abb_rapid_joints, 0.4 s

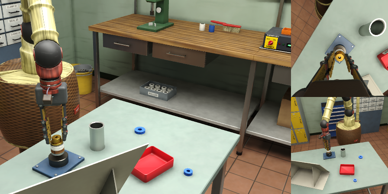R joints 58 18 27 94 0 41 -168, 329 -482 120, 0 -1 -100, 94 34 0, 37. Torso joints 268. Camera 789 -1364 704, -17 89 -42, 98 19 2
MoveAbsJ [58.3,17.9,26.8,93.7,-0.1,41.1,-168.3], vmax, fine, tool0;
g_MoveTo 36.5;
Set_torso [267.5];

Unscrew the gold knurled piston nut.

MoveAbsJ [58.4,17.9,26.8,93.6,0.1,41.3,-143.7], vmax, fine, tool0;
